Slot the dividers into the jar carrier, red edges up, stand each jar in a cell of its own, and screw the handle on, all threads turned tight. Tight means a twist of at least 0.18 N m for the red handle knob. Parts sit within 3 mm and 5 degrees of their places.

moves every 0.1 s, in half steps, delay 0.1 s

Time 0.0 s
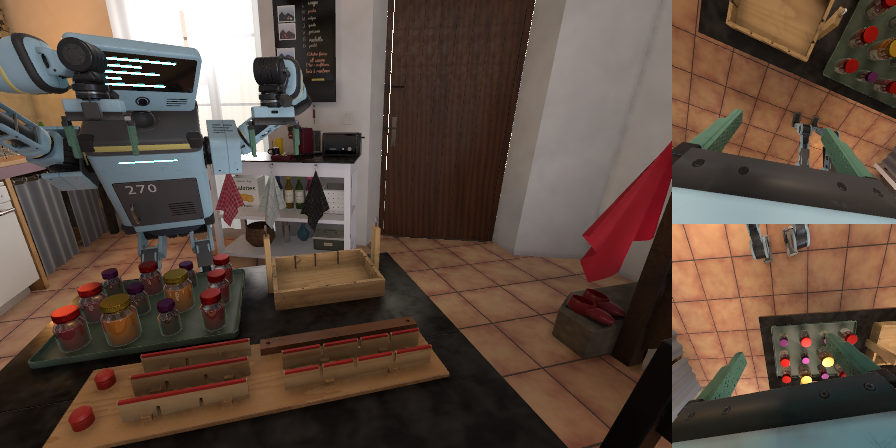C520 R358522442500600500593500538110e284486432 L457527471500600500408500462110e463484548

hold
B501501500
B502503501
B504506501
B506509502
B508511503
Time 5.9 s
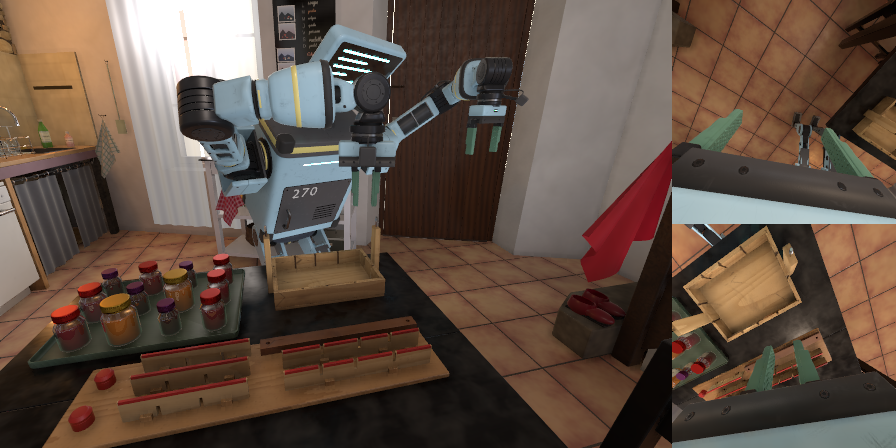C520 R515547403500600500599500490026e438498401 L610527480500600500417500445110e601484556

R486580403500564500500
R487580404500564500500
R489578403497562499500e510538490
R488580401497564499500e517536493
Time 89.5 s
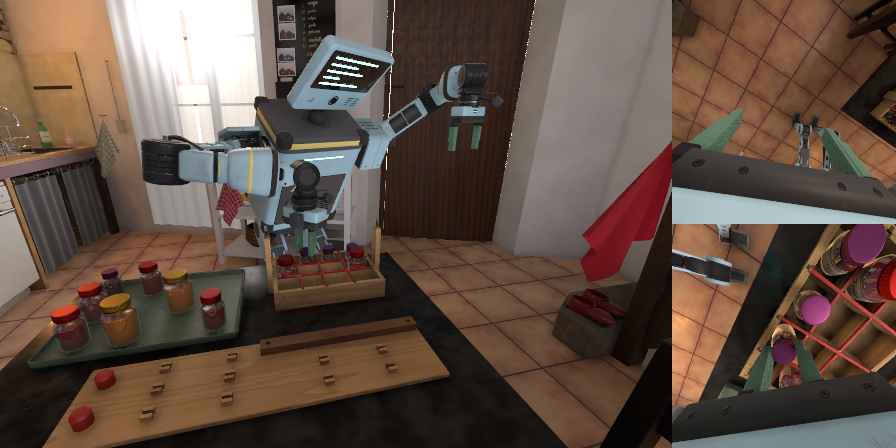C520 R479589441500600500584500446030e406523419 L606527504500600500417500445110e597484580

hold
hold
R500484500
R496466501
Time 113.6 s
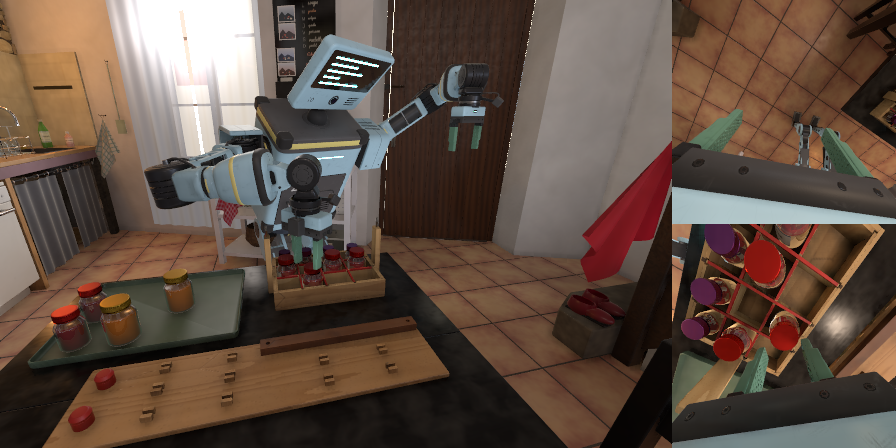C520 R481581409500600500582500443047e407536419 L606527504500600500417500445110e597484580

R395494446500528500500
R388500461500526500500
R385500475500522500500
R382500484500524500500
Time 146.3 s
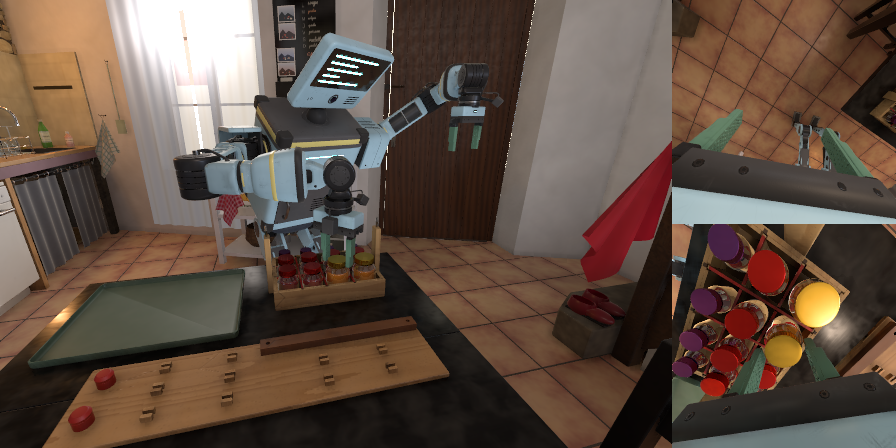C520 R501582416500600500584500446055e424531418 L606527503500600500417500445110e597483580

R558474447500564500489
R575490433498582501500
R579500428497586499500
R566522440497572499500
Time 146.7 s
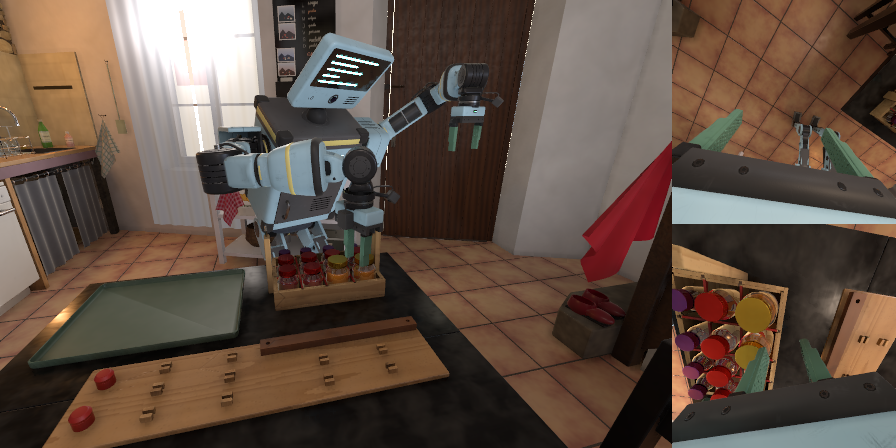C520 R514577405500600501549501413044e436528419 L606527503500600501417500445110e597483580

R540552463497542499500
R519570482497518499500
R505568494
R502546499
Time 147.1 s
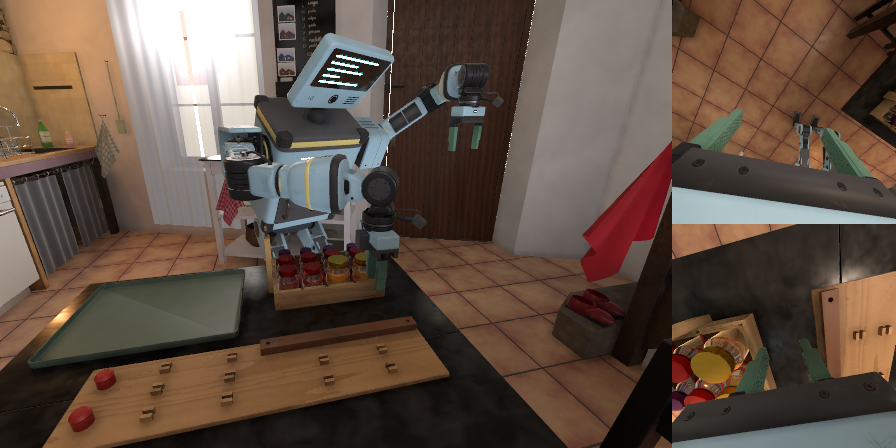C520 R522588398500600500523500403044e449532422 L606527504500600501417500445110e597483580

R500522500
hold
R499500498500502500500
hold
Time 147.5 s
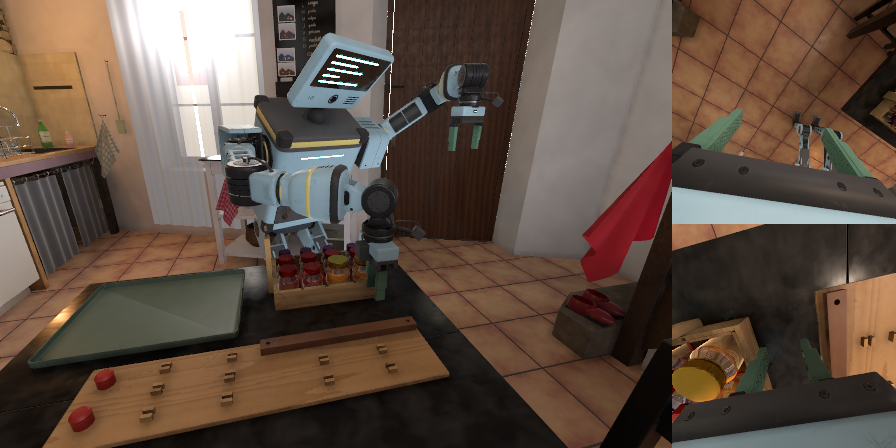C520 R522593397500600500523500403044e449535422 L606527504500600500417500445110e597483580

R500500500500500500500
B503498500
B510491500
B519483500
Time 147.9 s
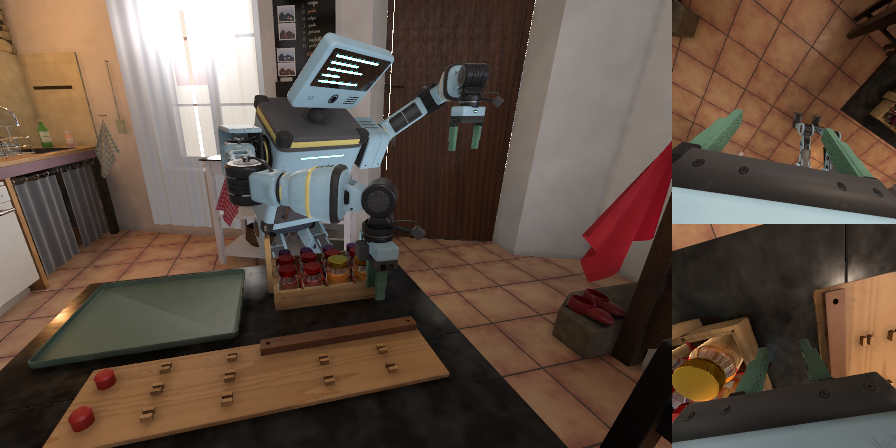C520 R522592397500600500523500403044e449535422 L606526503500600500417500445110e597483580

R498504494 B528476500
B531473500
B530475500
B523481500
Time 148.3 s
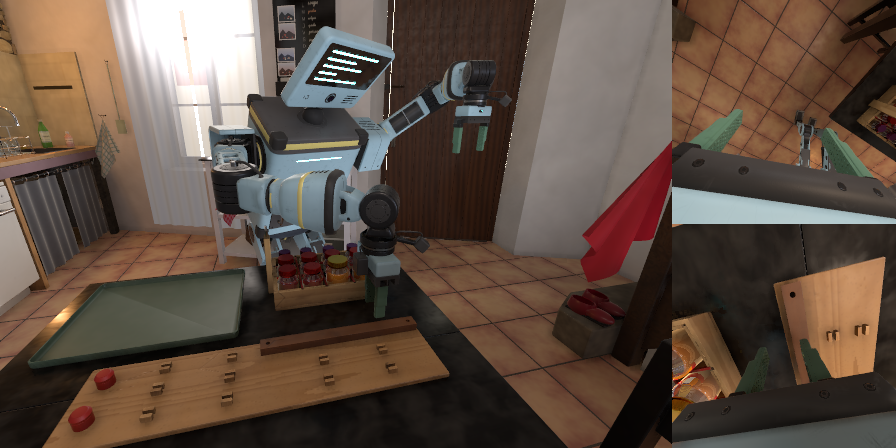C520 R520593380500600500523500403044e447535408 L603527486500600501417500445110e595483566

B513489500
hold
hold
hold
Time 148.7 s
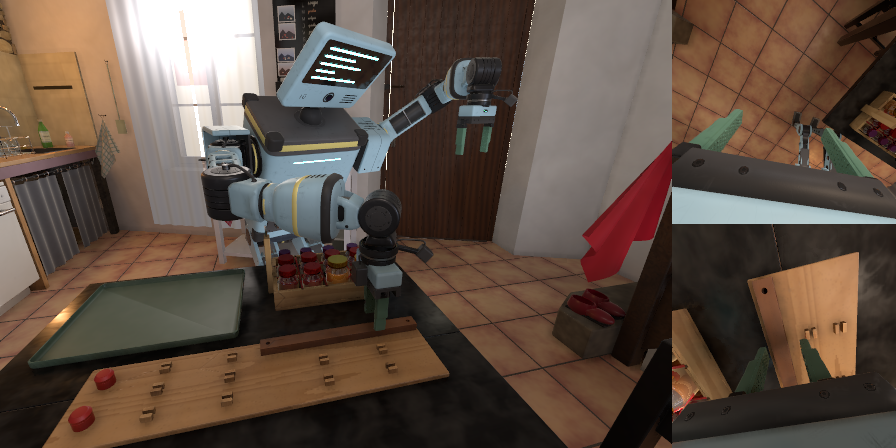C520 R519593374500600500523500403044e446535399 L603527480500600501417500445110e594483557

hold
hold
hold
hold
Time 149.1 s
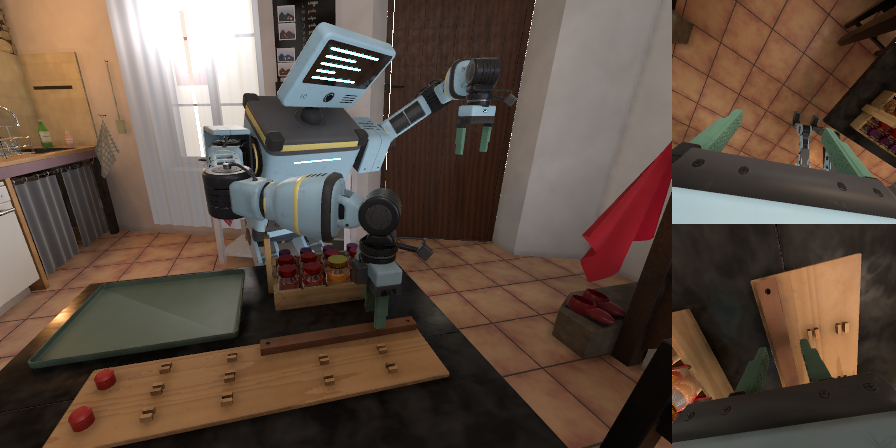C520 R519593375500600500523500403044e446535400 L603527481500600501417500445110e594483558

R490512502
R481524504
R485520503
R494508502500502500500
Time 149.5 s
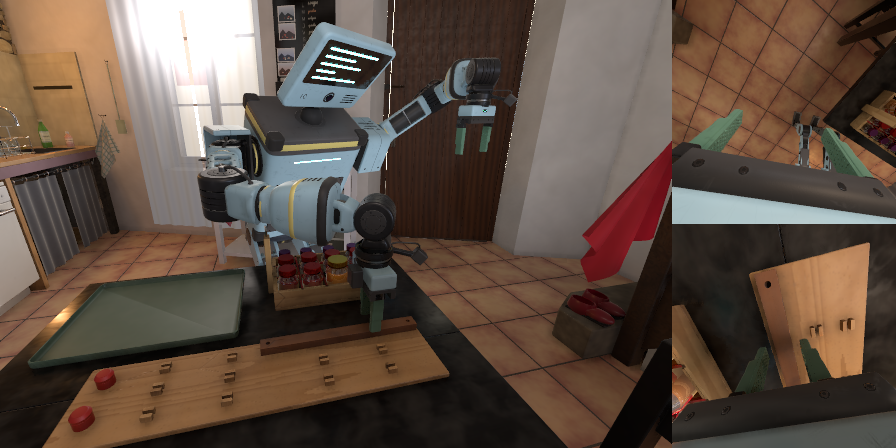C520 R516596375500600500523500403044e444537399 L603527481500600500417500445110e594483557

hold
R500500500
R499502498
R500512500
R500524500
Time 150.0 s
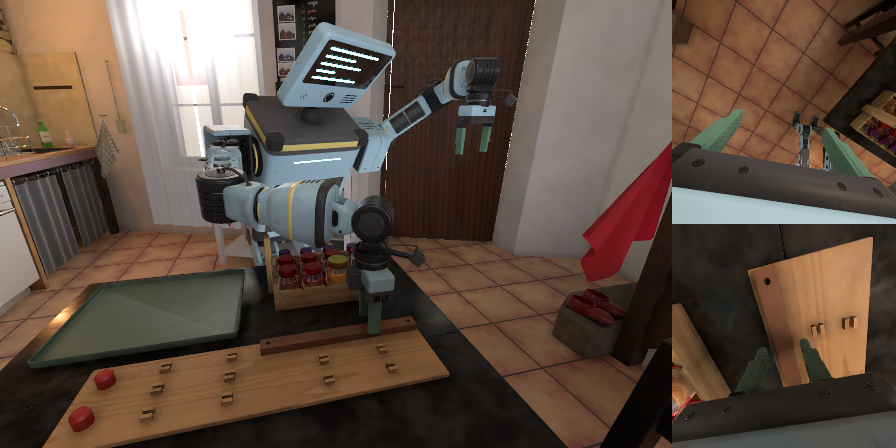C520 R516596375500600500522500402044e443537399 L603527481500600500417500445110e594483557

R501528502
R501526502500500500460
R501516502500500500460
R500504500500500500460
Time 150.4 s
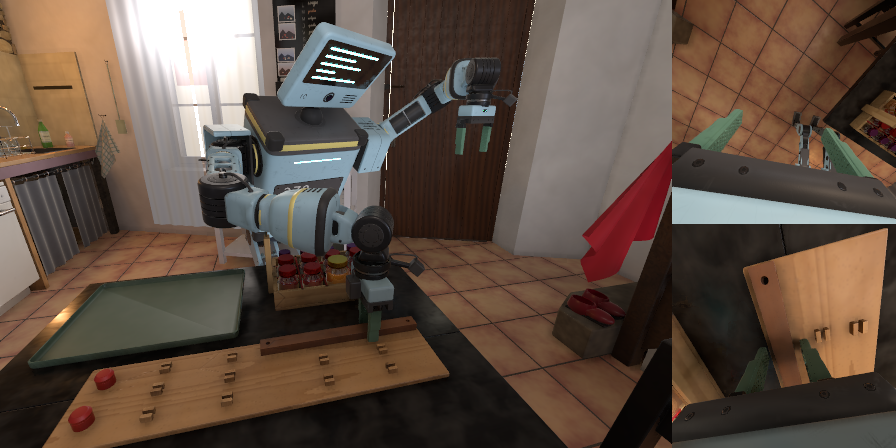C520 R516602375500600500522500402042e443540399 L603527481500600500417500445110e594483557

R500500500500500500473
R500496500
R500476500
R499450506
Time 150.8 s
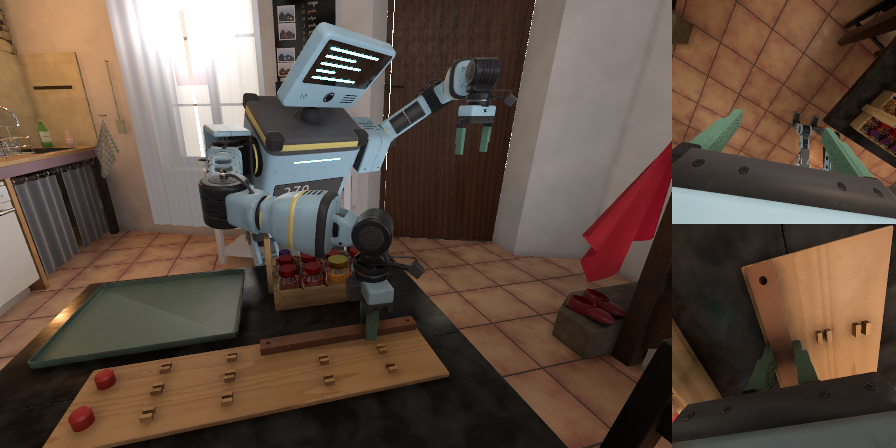C520 R516602375500600500522500402025e443540399 L603527481500600500417500445110e594483557

R496424529
R493408556
R488414581
R486424600
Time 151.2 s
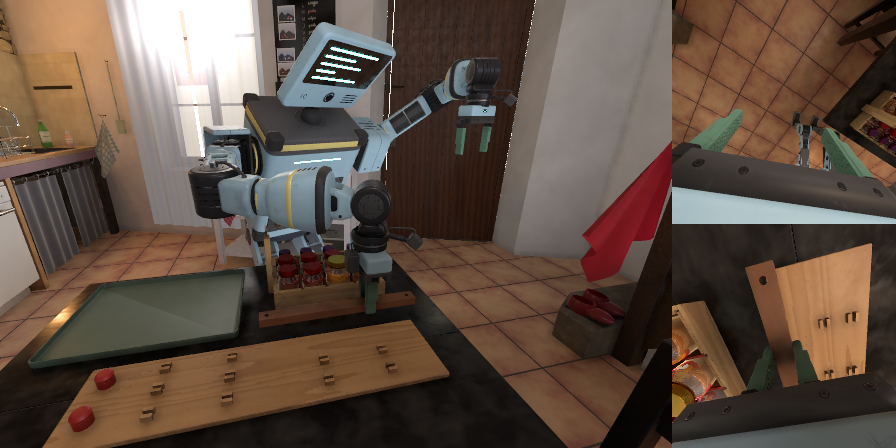C520 R515587382500600499522499402025e440533397 L603527481500600500417500445110e594483557

R484432603
R484432606
R482432607503500501500
R482432605e505458504
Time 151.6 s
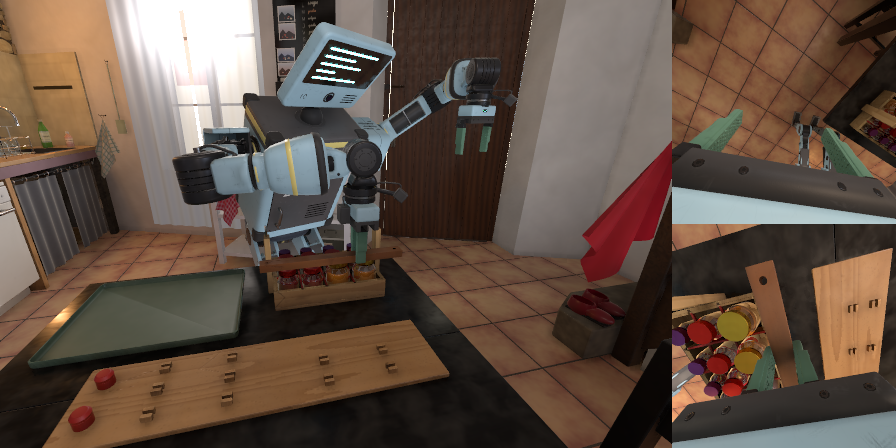C520 R511571404500600499522499402025e435526396 L603527481500600500417500445110e594483557

R481434603
R482440597e515452507
R487474572e508458509 Le499500498
R492506542e502480503
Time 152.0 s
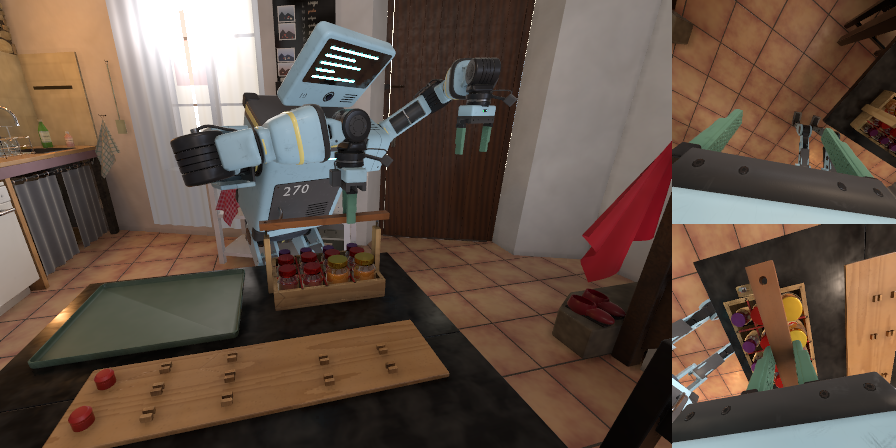C520 R507557426501600500522499402025e437517397 L603527481500600501417500445110e594483557

R495514518
hold
hold
R501500502
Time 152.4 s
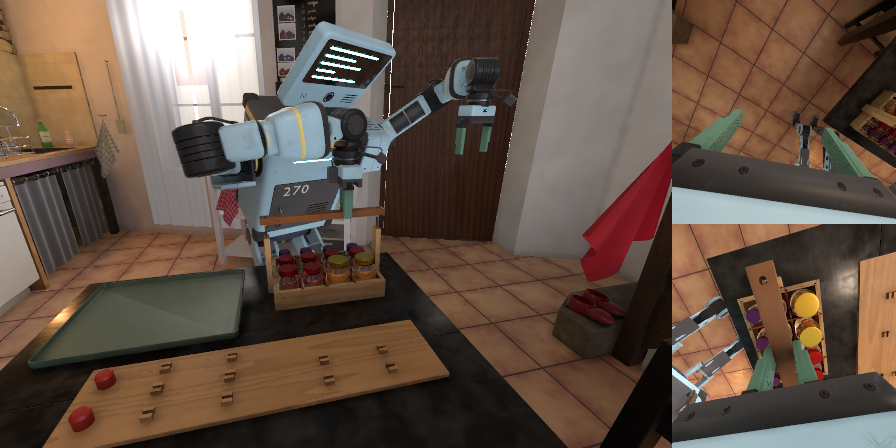C520 R506559431500600500522500402025e437515398 L603527481500600500417500445110e594483557

hold
R499502498500502500500
R496502498
R496502498498502501500
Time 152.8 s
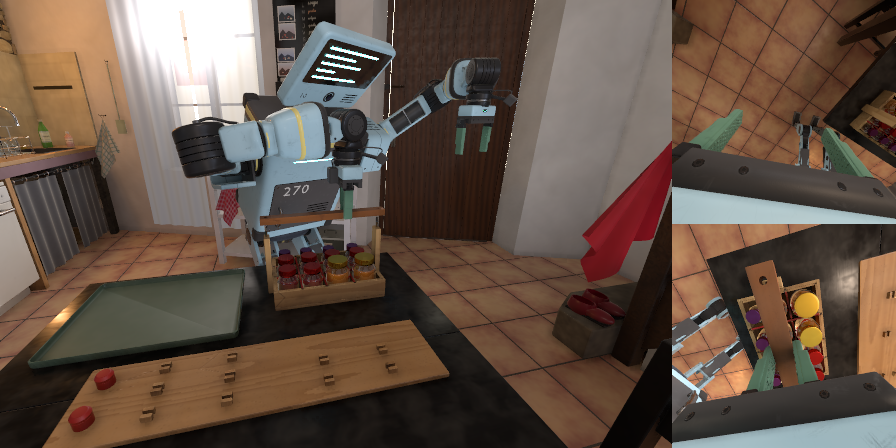C520 R506559431500600500521500402025e437515398 L603527481500600500417500445110e594483557

hold
hold
hold
R500500500501500502500
R500502500
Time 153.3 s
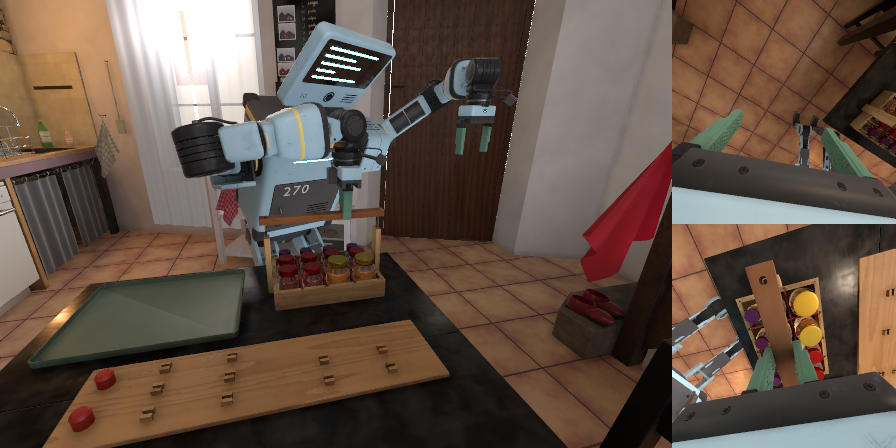C520 R505559431500600500521500402025e437515398 L603527481500600500417500445110e594483557

R500506500
R500508500
R500510500
R500512500
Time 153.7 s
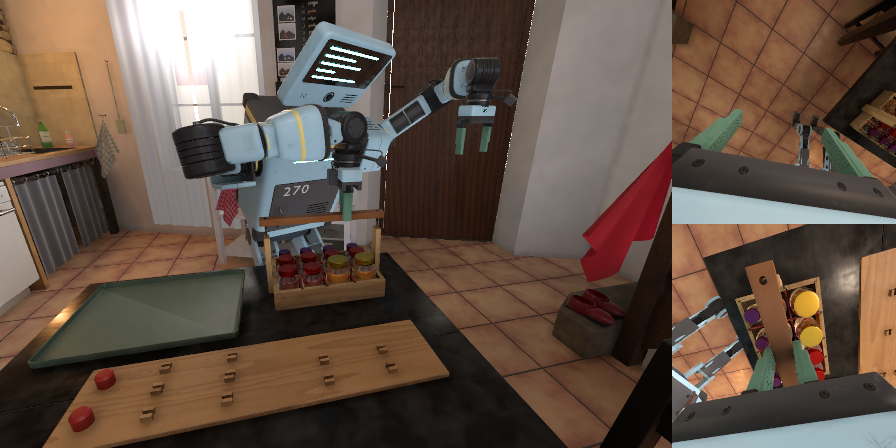C520 R505560431499600500521500402025e437516398 L603527481500600500417500445110e594483557

R500508500
hold
hold
R500502500
R500506500
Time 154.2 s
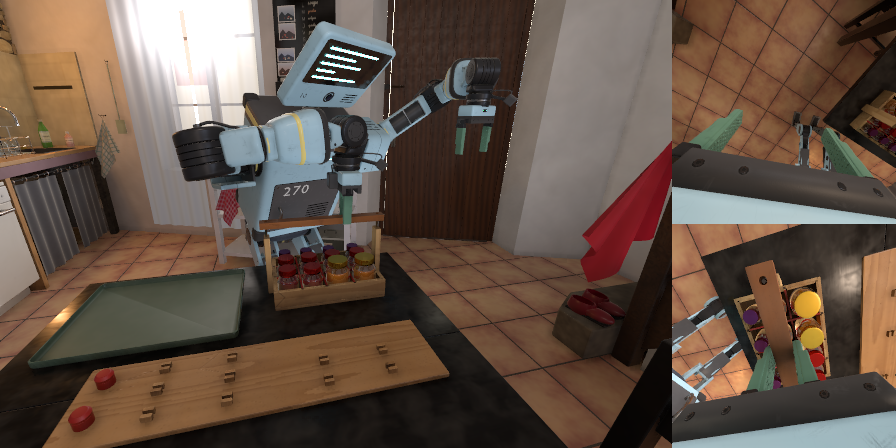C520 R505562431499600500521500402025e437517398 L603527481500600500417500445110e594483557

R500510500
R500512500
R500512500
R500510500
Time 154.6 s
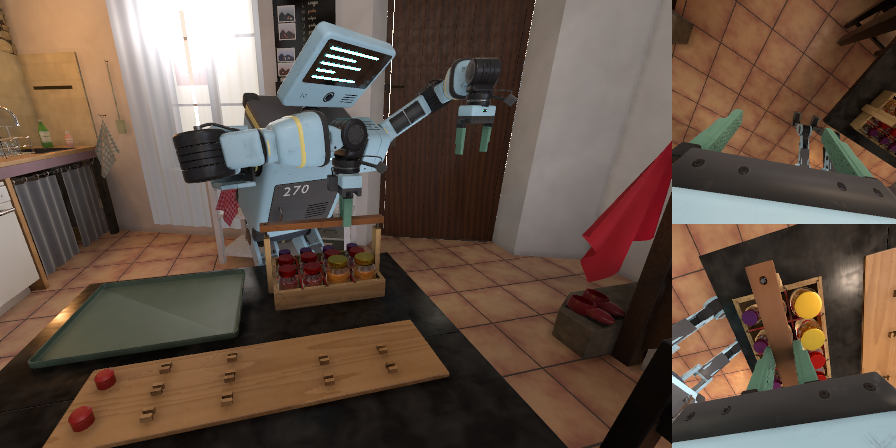C520 R505564431499600500521500402025e437518397 L603527481500600500417500445110e594483557

R500510500
R500512500
R500512500
R500510500
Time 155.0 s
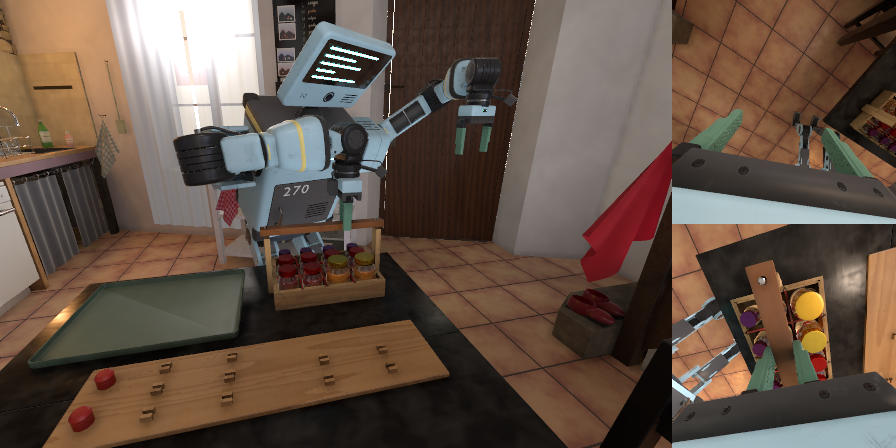C520 R505566431499600500521500402025e437519397 L603527481500600500417500445110e594483557

R500510500
R500500500
hold
hold
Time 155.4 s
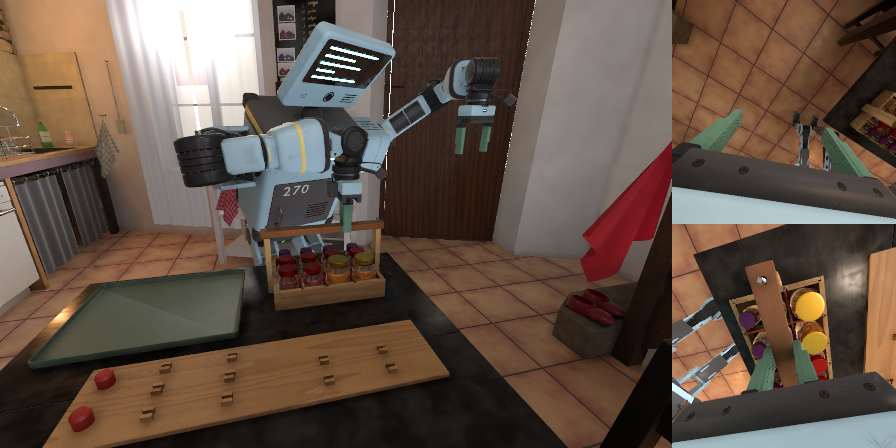C520 R505567431499600500521500402025e437520397 L603527481500600500417500445110e594483558

hold
hold
hold
R500500500500500500510
R498500501500500500509
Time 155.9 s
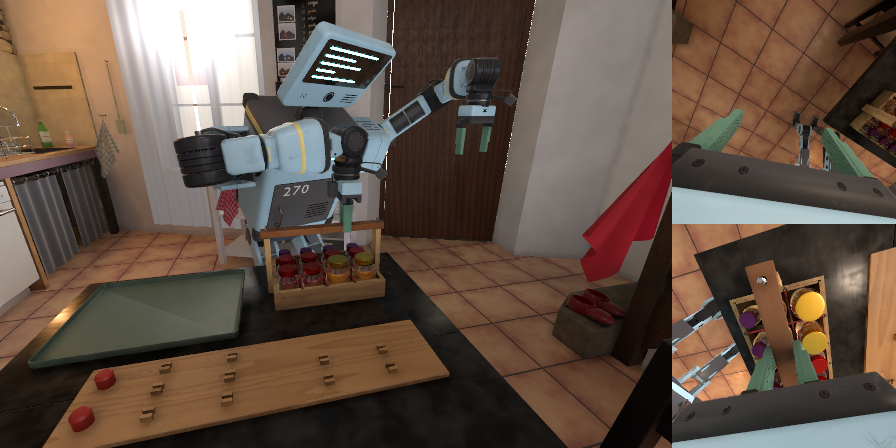C520 R505567431499600500521500402027e437520397 L603527481500600500417500445110e594483557

R498498501
R499480498
R497458495
R475444478500502500500
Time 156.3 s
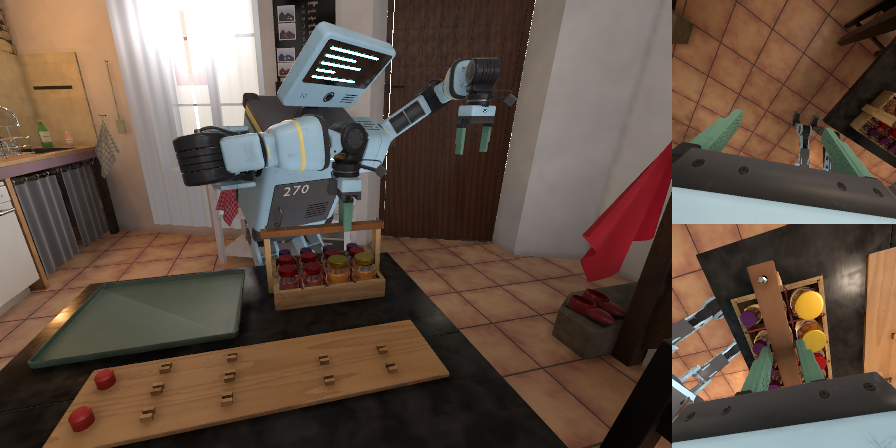C520 R505564431499600500521500402034e437519397 L603527481500600500417500445110e594483557

R448444456500506500509
R427474436500510500500
R415514427500510500500
R410536423501510502500e390526499
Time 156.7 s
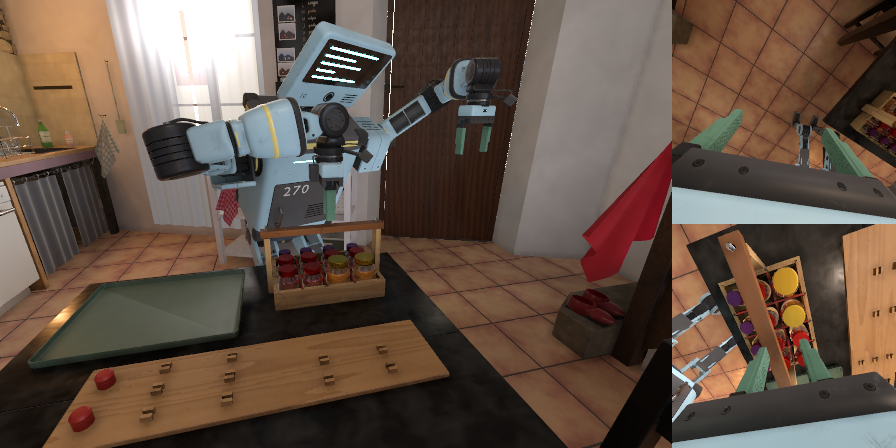C520 R493557420500600500515500401043e425516396 L603527481500600500417500445110e594483558

R410540423501512502500e389524509
R410540423500512500500
R409540425500510500500
R410540426500510500500
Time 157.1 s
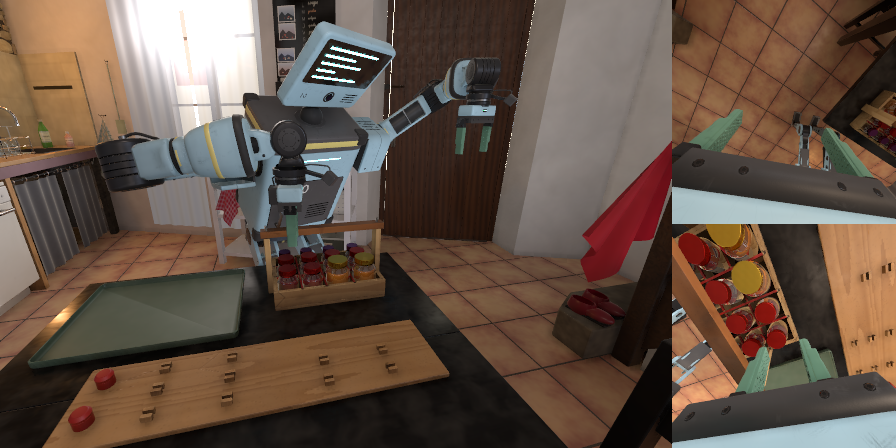C520 R473565403500600501507501400043e400522397 L603526481500600500417500445110e594483558

R409540425498512501500
R409540425498512501500
R407540426500510500500
R407540426500510500500e439504535
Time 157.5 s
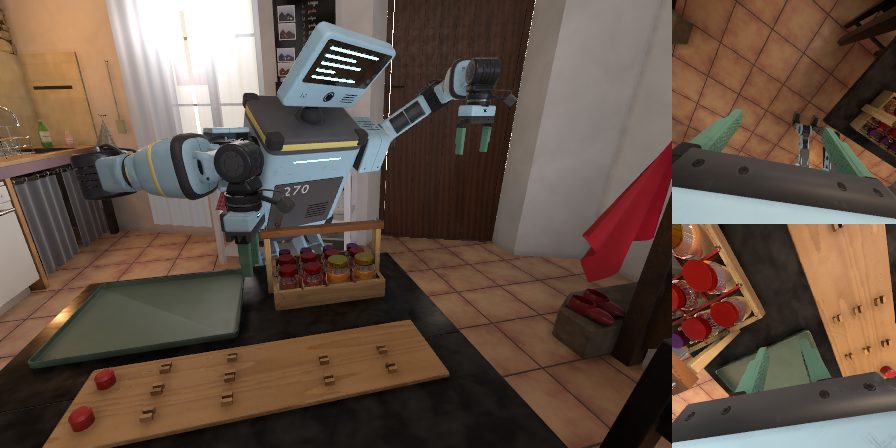C520 R454574386500600500499500400043e382527404 L603527481500600500417500445110e594483558

R408538427498512501500
R408538427498512501500
R408540427500512500500
R408540427500510500500
